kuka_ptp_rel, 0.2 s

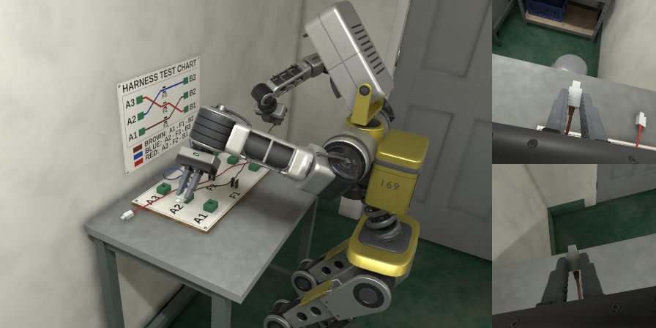R joints 120 37 -126 108 87 -107 -30, 423 -311 142, 0 -70 -71, -100 -1 0, 17. L joints 119 34 -125 108 90 -108 -26, 418 294 141, -1 71 -71, 100 2 0, 17. Torso joints 327. Base. Camera -136 1038 746, 39 -78 -48, -88 -48 6

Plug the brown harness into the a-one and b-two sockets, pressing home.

R: PTP_REL {A1 -1.28, A2 0.97, A3 -0.94, A4 0.29, A5 -1.79, A6 1.19, A7 0.21}
R: GRIP(0.0)
L: PTP_REL {A1 -1.91, A2 -1.26, A3 0.00, A4 -0.41, A5 -0.38, A6 0.80, A7 1.61}
L: GRIP(0.0)
